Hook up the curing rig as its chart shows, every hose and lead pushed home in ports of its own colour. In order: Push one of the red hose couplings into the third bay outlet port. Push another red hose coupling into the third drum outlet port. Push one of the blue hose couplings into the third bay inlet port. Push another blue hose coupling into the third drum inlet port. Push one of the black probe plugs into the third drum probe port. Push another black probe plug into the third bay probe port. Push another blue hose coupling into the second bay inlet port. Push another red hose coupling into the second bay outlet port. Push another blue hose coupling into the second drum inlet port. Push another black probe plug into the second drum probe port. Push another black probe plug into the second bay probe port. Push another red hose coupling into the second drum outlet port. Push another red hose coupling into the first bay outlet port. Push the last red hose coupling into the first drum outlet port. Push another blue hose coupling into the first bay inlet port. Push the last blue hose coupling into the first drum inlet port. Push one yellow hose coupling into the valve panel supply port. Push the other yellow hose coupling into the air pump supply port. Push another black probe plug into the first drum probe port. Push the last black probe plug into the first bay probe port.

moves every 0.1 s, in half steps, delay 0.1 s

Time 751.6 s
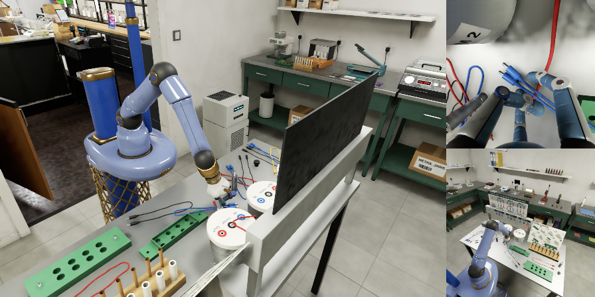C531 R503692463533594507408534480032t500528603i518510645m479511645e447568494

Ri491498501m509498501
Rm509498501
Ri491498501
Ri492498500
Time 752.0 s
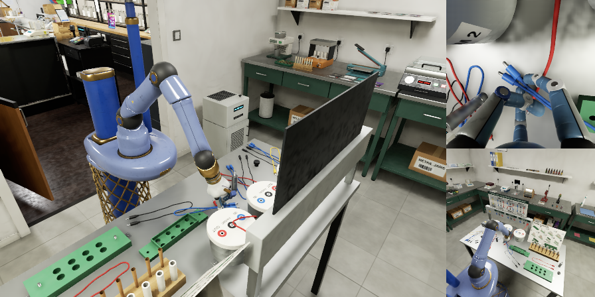C531 R503692464533594507408534480021t500528603i510506646m486507645e447568494

Ri492497500
Ri491497499
hold
hold
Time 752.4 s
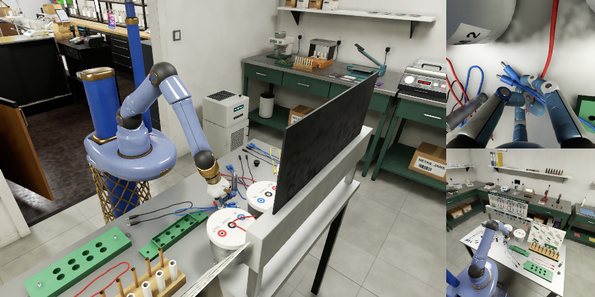C531 R503692463533594507408534480018t500528603i506503647m485507646e447568494

hold
hold
hold
hold
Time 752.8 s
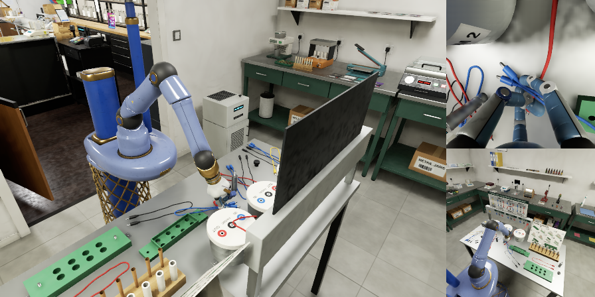C531 R503692463533594507408534480018t500528603i506503647m485506646e447568494

hold
hold
hold
hold
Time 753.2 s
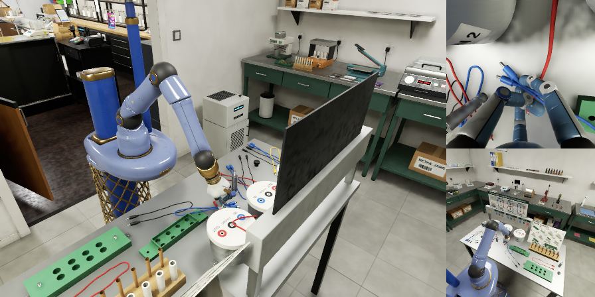C531 R503692463533594507408534480018t500528603i506503647m485506646e447568494

hold
hold
hold
hold
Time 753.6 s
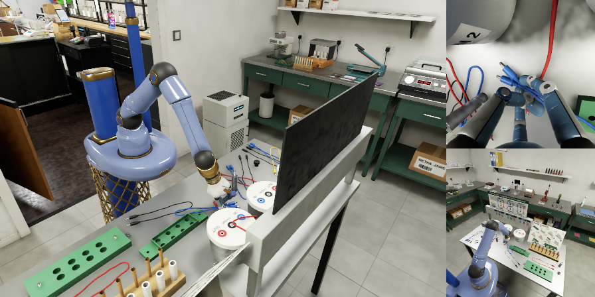C531 R503692463533594507408534480018t500528603i506503647m485506646e447568494

hold
hold
hold
hold
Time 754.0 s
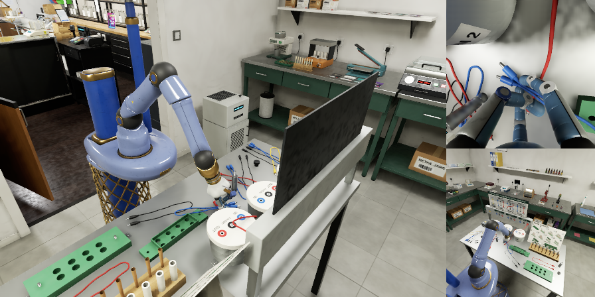C531 R503692463533594507408534480018t500528603i506503647m485506646e447568494

hold
hold
hold
hold
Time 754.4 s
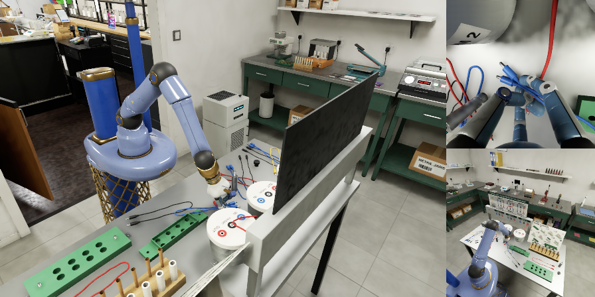C531 R503692463533594507408534480018t500528603i506503647m485506646e447568494

hold
hold
hold
hold
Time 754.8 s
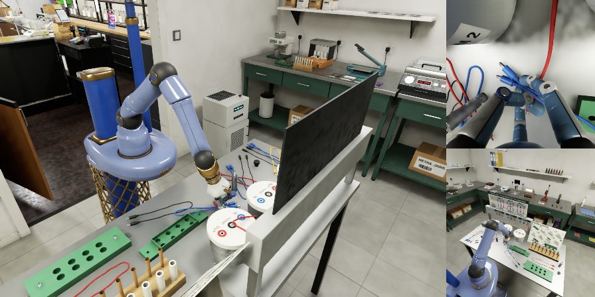C531 R503692463533594507408534480018t500528603i506503647m485506646e447568494

hold
hold
hold
hold
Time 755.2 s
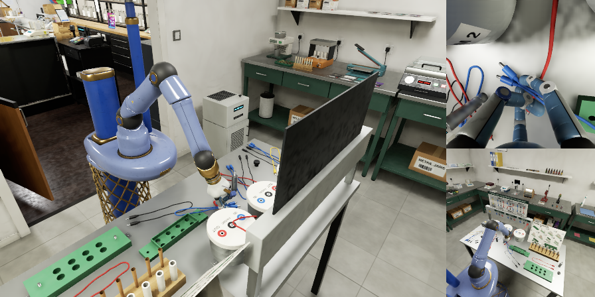C531 R503692463533594507408534480018t500528603i506502647m485506646e447568494

hold
hold
hold
hold
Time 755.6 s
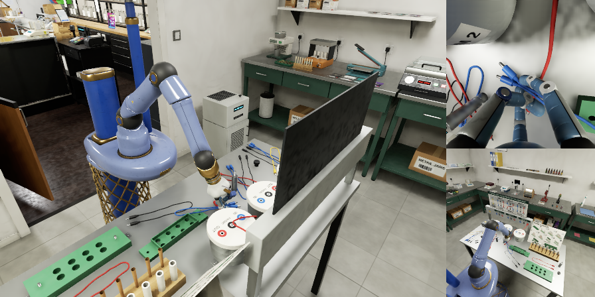C531 R503692463533594507408534480018t500528603i506502647m485506646e447568494

hold
hold
hold
hold
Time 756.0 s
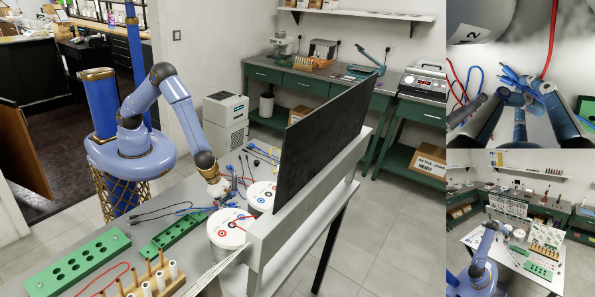C531 R503692463533594507408534480018t500528603i506502647m485506646e447568494

Ri498501497
Ri500503498
Rt500500497i501504498
Ri496502496m507497500
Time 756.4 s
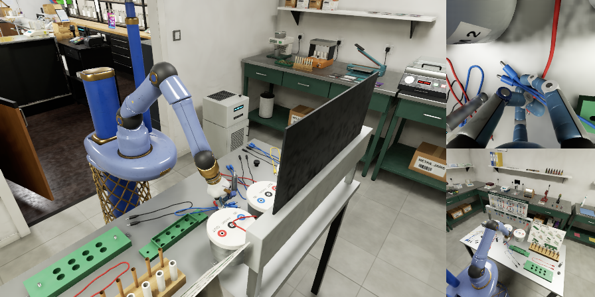C531 R503692464533594508408534480019t500528602i509504646m486507645e447568494

Ri488497493m514493493
hold
Rt500500501i488498494
Ri489500495m512496494
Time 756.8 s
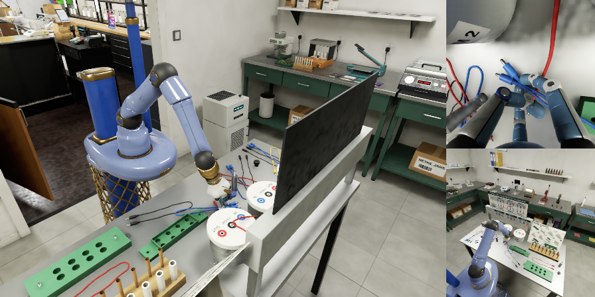C531 R503693464533594508408534480017t500528600i509501645m489503644e447568494

Rt500500502
Rt500500502i488500494m513495493
hold
Rm513494493
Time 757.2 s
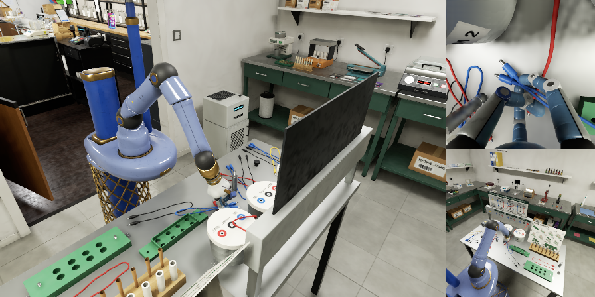C531 R503693464533594508408534480017t500528602i509501644m489503644e447568494

Rt500500498
Ri489500494
Ri489500494m513494493
hold
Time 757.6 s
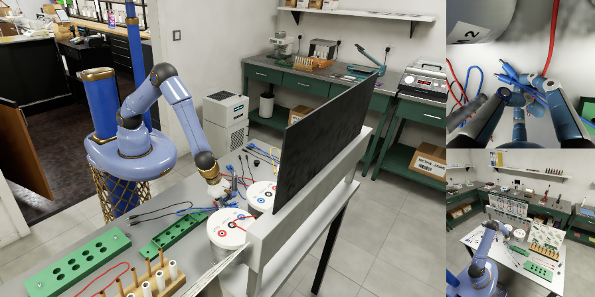C531 R503693464533594508408534480016t500528600i510500644m489501644e447568493

Ri488500494
Rt500500501m513495493
R500496500i488500494m513495493
R500488500t500500502
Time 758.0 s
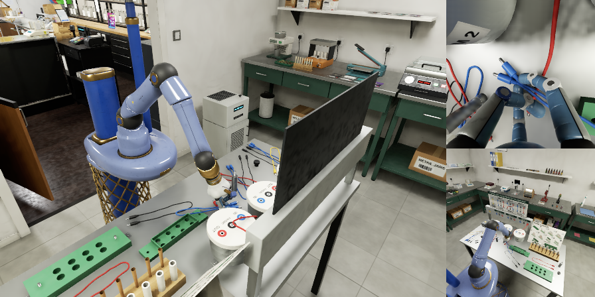C531 R503692464533594507408534480016t500528601i510499644m490500644e447568494

R498480501
R498474501i487501494m513495493
R499472503t500500498
R500474500m514495492
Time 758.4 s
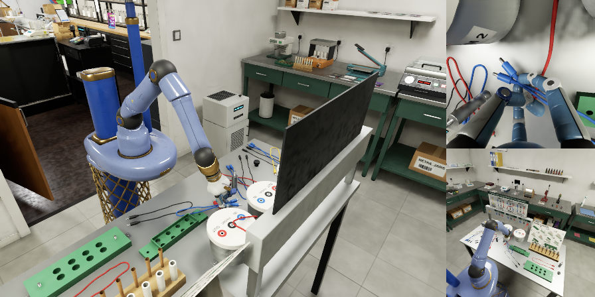C531 R503688464533594507408534480016t500528602i510498643m490500644e446565496

R500478500i488500493
R500486500
Rm514495492
R500496500t500500501i489499494m513494493
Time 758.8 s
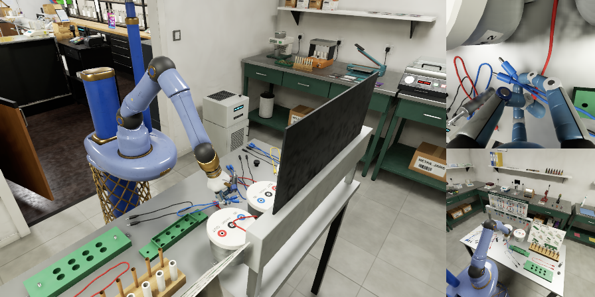C531 R503685464533594507408534480016t500528600i511498643m491499643e445564498

R500498500m513494492
Rt500500502
hold
Ri489500494
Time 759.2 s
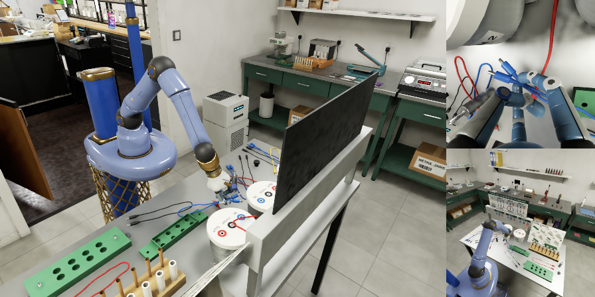C531 R503684464533594507408534480016t500528602i511496642m493497642e445564498

Rt500500498
Rt500499497i489500494
hold
hold
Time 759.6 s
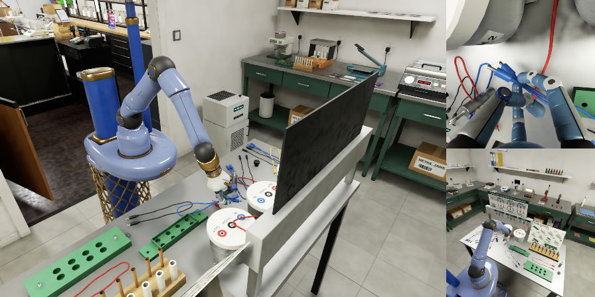C531 R503684464533594507408534480015t500528600i511496642m493497642e445564498

Ri489500494
Rt500501501
R494496505t500501502m511496494
R486490512
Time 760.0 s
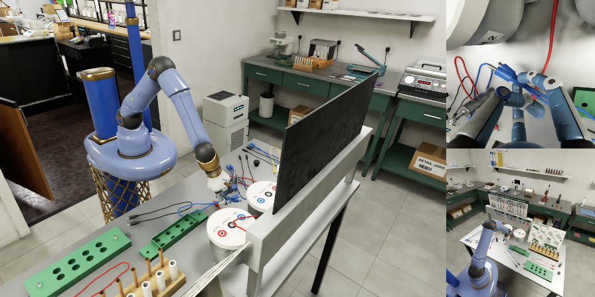C531 R503684464533594507408534480016t500528601i512496641m494496641e445563498

R473486523500498500500t500500502
R465486532500494500500
R457488538500484500500t500500498e463474503
R455490539500474500500
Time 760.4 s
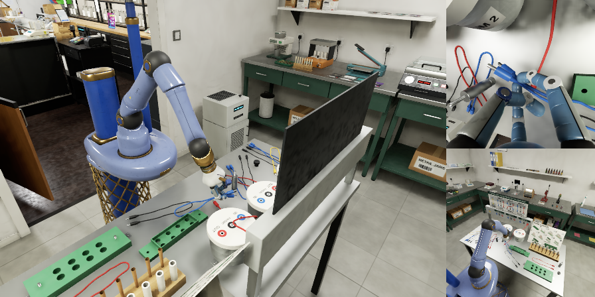C531 R498682469534594508409535477016t500528602i512495641m494496641e441560500

R456494536500466500500
R458498535501460502500
R458502535501458502500
R458504535501458502500t500500501
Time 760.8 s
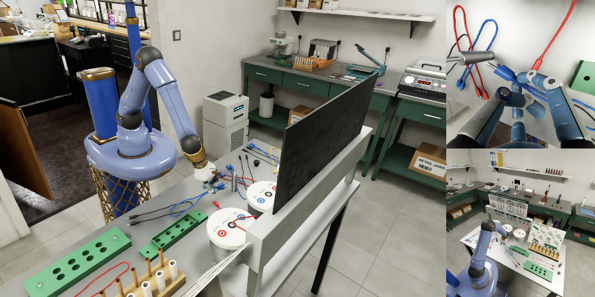C531 R487681478530594517419534452016t500528600i511495641m494495641e434555500

R458508535500458500500t500500502
R458512535501458502500t500500502
R459518535501462502500
R461524534501470502500t500500501
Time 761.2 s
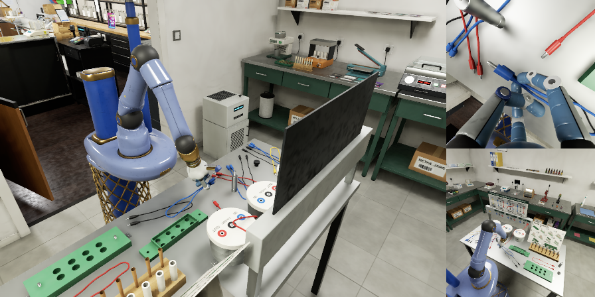C531 R479683486523594525436534431016t500528602i511496641m495494641e431555498

R467530528500480500500t500500498
R476532519500490500500
R487528509
R494520505
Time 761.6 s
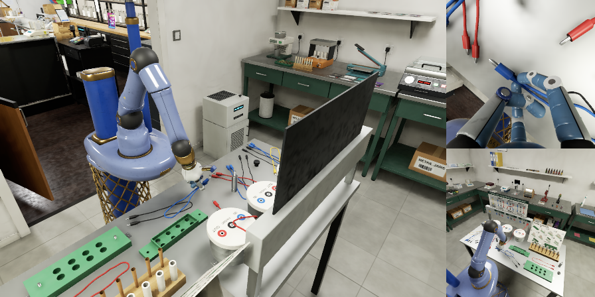C531 R473689491521594527443534425016t500528600i511496641m495494641e432557495

R499510503
R500504500t500500501
Rt500500502
hold
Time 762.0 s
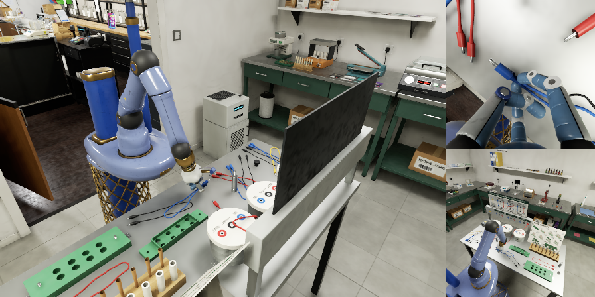C531 R473691491521594527443534425016t500528601i511496641m495494641e432558494

hold
Rt500500501
Rt500500498i503514504m495512505
Rt500499498i507515505m494512504
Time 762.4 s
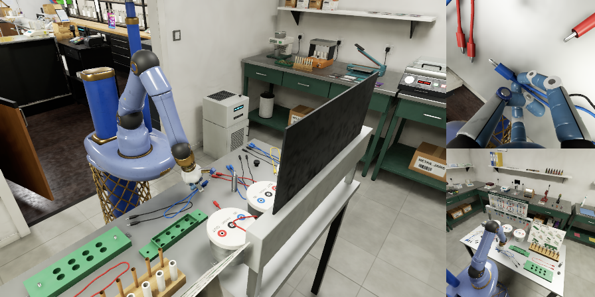C531 R473691491521594527443534425016t500528602i511496641m494495641e432558494

Ri509514504m493511503
R500500500i507506502m491507501
Rm490507502
Rt500501501m491505502
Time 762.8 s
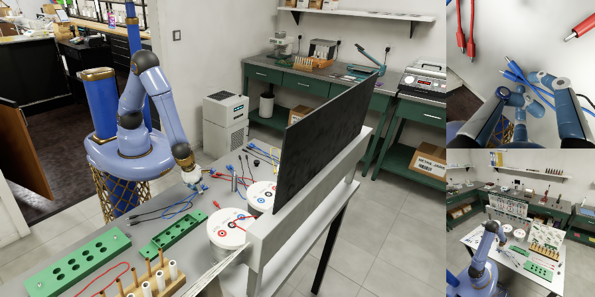C531 R473691491521594527443534425030t500527600i520512646m484509645e432558494

Ri502501501
Rt500501502i503502502m497502501
Ri502501501m496503501
Ri503502501m495504501
Rm494504501
Ri504503500m495505501
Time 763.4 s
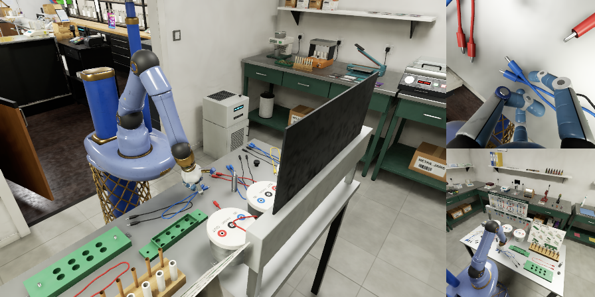C531 R473691491521594527443534425036t500529602i521512647m478512646e432558494

Rm496504502
R500498500i502502500m498503502
R504482503i500501501m499503503
R511468508498504501500i497498500m503499500
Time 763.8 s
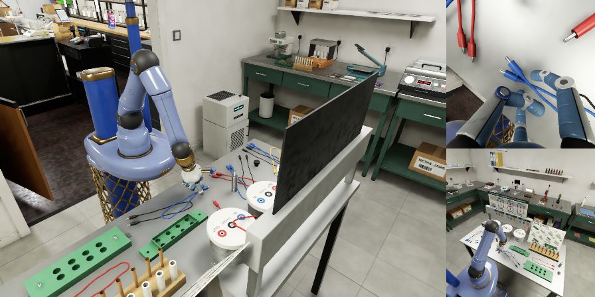C531 R473690491521594527443534425040t500529603i524514647m476514647e432557494

R523468515494520505500
R536480522491536509500m502497498
R542494525492538511500
R540504525493528508500
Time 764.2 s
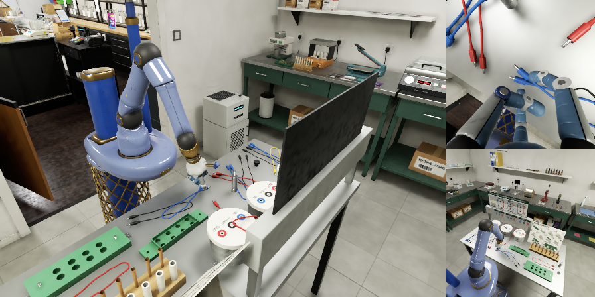C531 R480685494520596518427527437036t500529602i521512647m479512647e435553506

R530508518496514505500
R520508512498506501500
R510506506
R506502503
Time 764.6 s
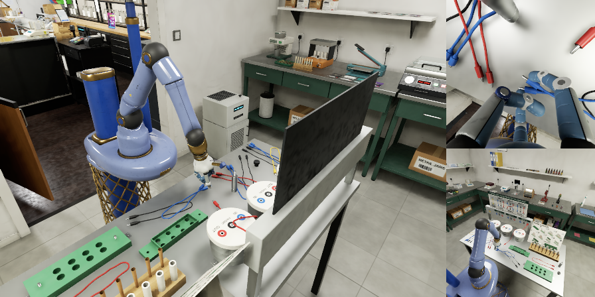C531 R484687497519597515422524442036t500529603i521512647m479512646e438554509

hold
hold
R500500500
hold
hold
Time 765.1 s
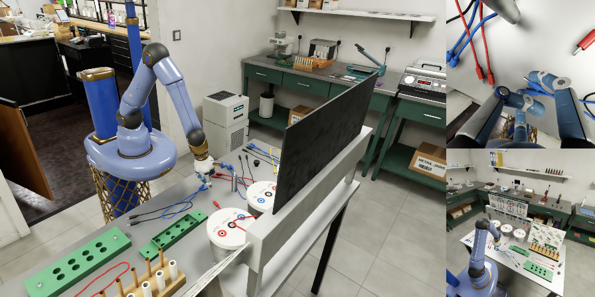C531 R485687497519597515423524442036t500529603i521512647m479512646e439555509

hold
Ri492495500m508496500
hold
Rm507496500
hold
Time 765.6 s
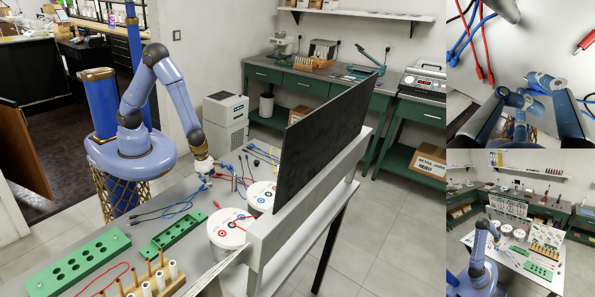C531 R485687497519597515423524441027t500529602i515509647m485509647e439555509

hold
hold
hold
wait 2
R499508503500486500500
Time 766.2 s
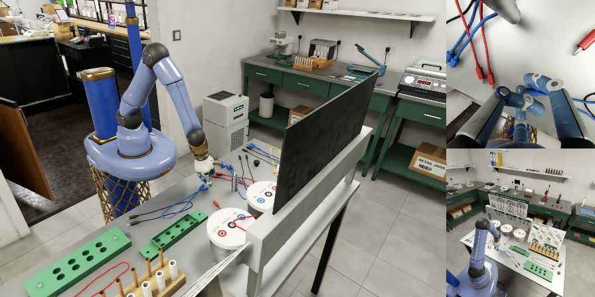C531 R485687497519597515423524441023t500529602i513507647m487508647e439555509

R500516504500474500500
R499520503500480500500
R500518500
R498516501
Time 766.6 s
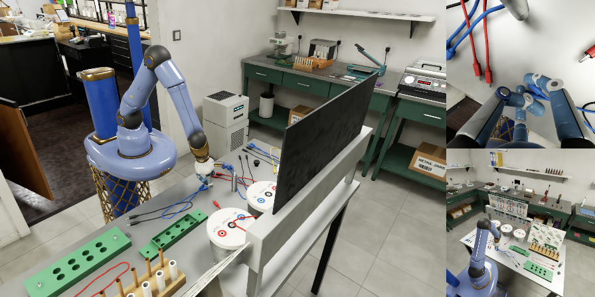C531 R485690498517597517430524433023t500529603i513507647m487508647e441556506

R500514500
hold
Ri501502501m499502501
R501506502i501504502m499505502
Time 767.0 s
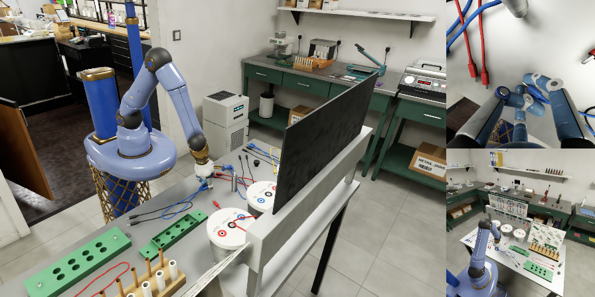C531 R485692498517597517430524432022t500529602i513506646m487506646e442558505

Ri502505502m498506503
Rt500500499i503507503m498508503
R500502500i503507503m497509503
R500498500i504508503m496510504
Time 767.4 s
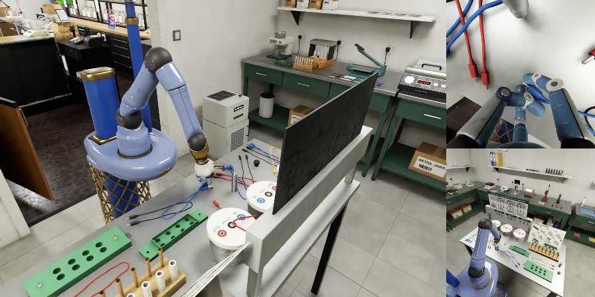C531 R485691498517597517430524432022t500529602i513507646m488507646e442558505

R495498496
R492502493i501497499m498497499
R494508492t500500501i499493497m498493497
R498510496i498490496m498492497
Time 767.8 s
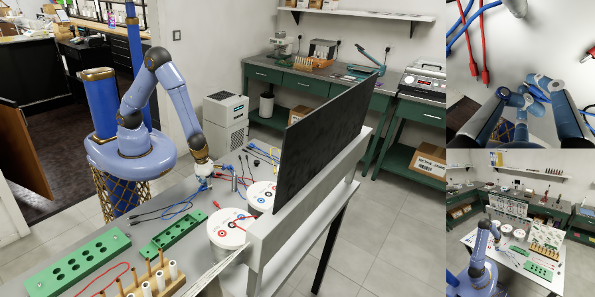C531 R484691497517597517430524432025t500529602i514509647m487509647e441558504

R500506500i498492497m499494497
Ri498497499m500499499
Ri500504502m501504502
Ri501506503m501506503
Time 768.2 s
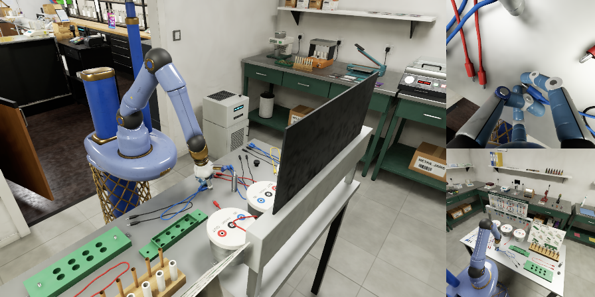C531 R484692497517597517430524433021t500529603i512501644m486502644e441558504

Rt500499498i501506502m501507503
Ri503509503m500510504
Ri490500497m511501499
Ri484495491m517496491
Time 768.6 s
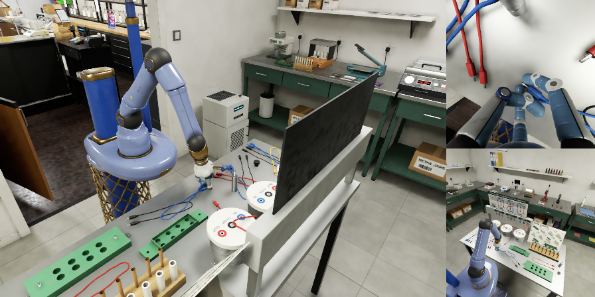C531 R484692497517597517430525433020t500528601i512507646m488506646e441558504

Ri486493491m514496491
Ri488496493m511498493
Rt500501501i490499495m510501495
Rt500501502
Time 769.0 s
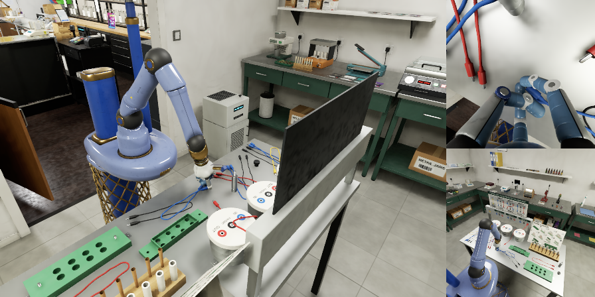C531 R484692497517597517430524433012t500528601i507503643m494502643e441558504

hold
hold
Rt500499498
R500502500
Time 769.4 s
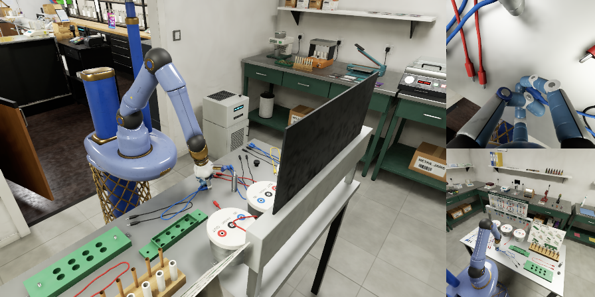C531 R484692497517597517430524433013t500529603i507504643m494503643e441558504

hold
hold
hold
R500494500
